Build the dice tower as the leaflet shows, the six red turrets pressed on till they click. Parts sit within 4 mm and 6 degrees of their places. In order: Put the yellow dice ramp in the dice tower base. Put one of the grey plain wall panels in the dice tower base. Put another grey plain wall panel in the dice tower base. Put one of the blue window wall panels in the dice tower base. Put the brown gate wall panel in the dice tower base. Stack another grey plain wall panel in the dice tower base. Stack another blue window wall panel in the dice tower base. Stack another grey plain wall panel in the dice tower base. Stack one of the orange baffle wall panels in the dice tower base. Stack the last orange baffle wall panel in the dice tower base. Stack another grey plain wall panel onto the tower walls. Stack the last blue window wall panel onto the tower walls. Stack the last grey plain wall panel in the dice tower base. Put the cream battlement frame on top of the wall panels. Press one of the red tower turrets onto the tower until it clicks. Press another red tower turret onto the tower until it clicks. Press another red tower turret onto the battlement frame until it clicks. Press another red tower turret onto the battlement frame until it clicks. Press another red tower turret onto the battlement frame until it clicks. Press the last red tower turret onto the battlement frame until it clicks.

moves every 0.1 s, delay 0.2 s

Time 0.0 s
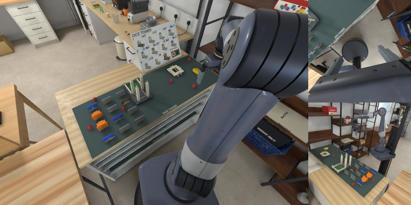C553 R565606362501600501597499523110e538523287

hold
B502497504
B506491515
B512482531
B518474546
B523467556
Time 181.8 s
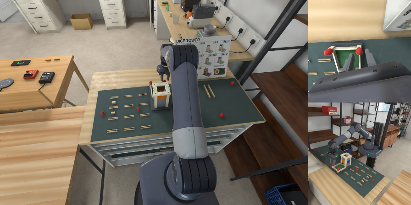C553 R519661421501600500593499537035e525566345

R542487469
R542492468500499501500
R542495468
R543497468
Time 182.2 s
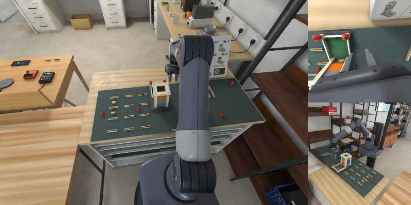C553 R533654411501600501593499537035e532554337

R542498468
R543500467
R542501468
R543502468
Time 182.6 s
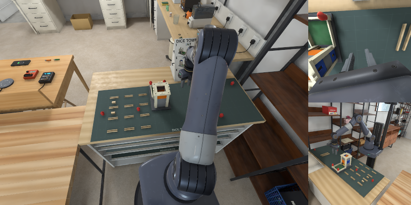C553 R552653397500600501593500538035e541546329

R543503468
R542505468500499500500
R541506468
R541508468
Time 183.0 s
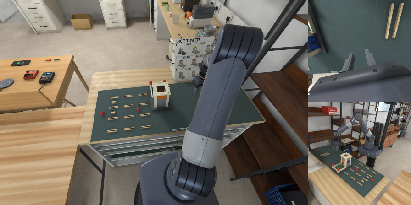C553 R570654384500600501593500538035e550542322

R541509469
R541511469
R538514471
R535516474
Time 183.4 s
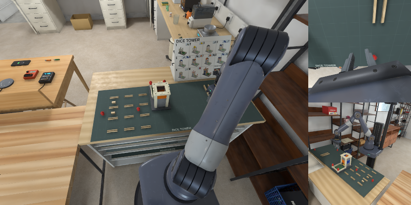C553 R588657370500600501592500539035e559541317

R527516480
R517515487
R508512493
R503507497
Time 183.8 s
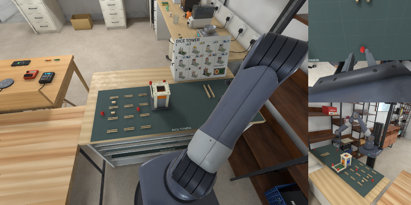C553 R603664359499600501592500539035e568544315

R500503499
hold
hold
hold
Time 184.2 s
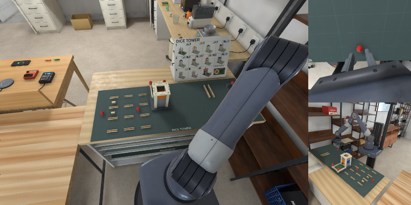C553 R606668358500600501592500539035e571546315

hold
hold
hold
R499500500
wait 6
R500505500
R501511500
R501517500
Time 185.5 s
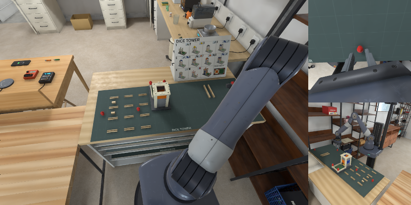C553 R605668358500600501592500539035e571546315

R500518500
R500514500
R499508499
R499503499
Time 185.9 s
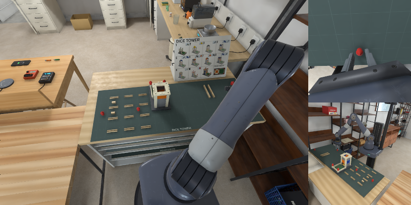C553 R606674358500600501592500539035e573550318

hold
hold
R500500499501500500465
hold
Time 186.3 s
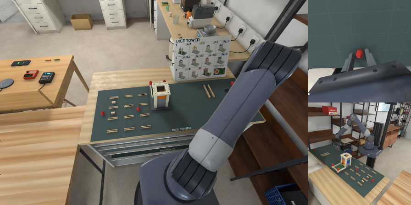C553 R606677358500600501592500539035e574551319

R500499500500500500500
hold
hold
hold
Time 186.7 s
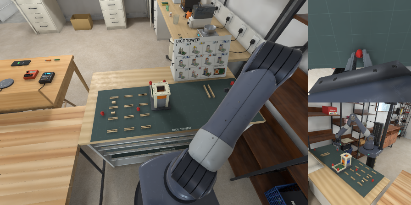C553 R606677358500600501592500539021e574551319

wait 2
R499493499
R498486499
R489476501
R478469504
R467467505500499500500
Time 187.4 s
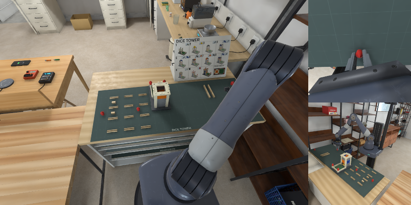C553 R605674358500600501592500538021e573549318

R460469506500497500500
R456472506500496500500
R454474506500496500500
R452475506499496501500
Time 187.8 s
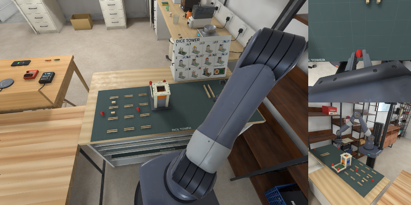C553 R592661360500600501591499540021e561539313

R452477507499496501500
R452479507500495500500
R452480507500495500500
R452481507500496501500
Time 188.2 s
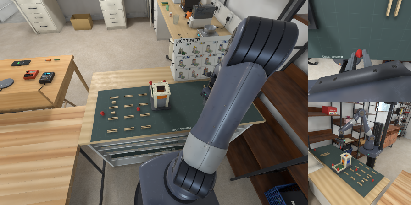C553 R572650363501600501589499546021e549532308

R451482508500496501500
R450483507500495500500
R451484507500495500500
R451484508500496501500
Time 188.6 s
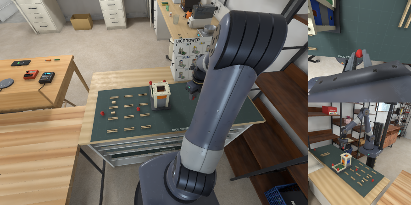C553 R551642366501600501586499552021e538528304

R450486508500496501500
R450488507500496500500
R450490507
R451493507500499501500
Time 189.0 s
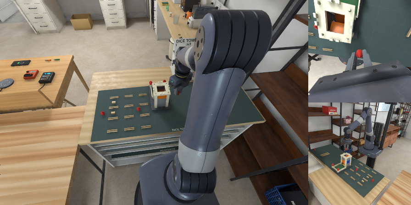C553 R529635369501600500582499557021e530527302

R454497507
R465503505
R475507503
R488508501
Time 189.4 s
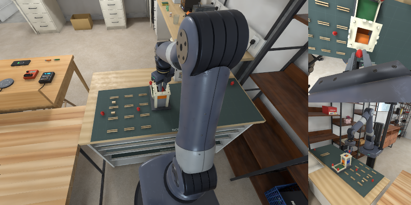C553 R508632372501600501580499559021e523528303

R496506500
hold
hold
hold
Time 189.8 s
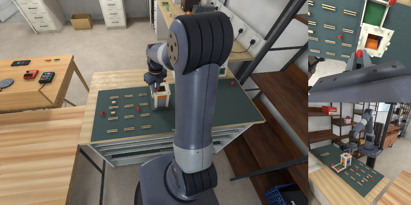C553 R501635373500600501580499559021e520530306

hold
hold
R502500499
hold
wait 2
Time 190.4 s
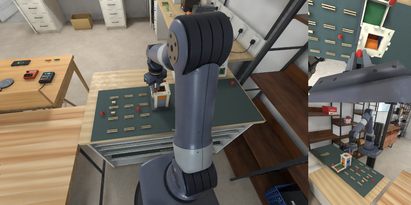C553 R501636373500600501580499559021e520530306

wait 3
R502504499
R502508499
R502510499
R501509499
R501510499
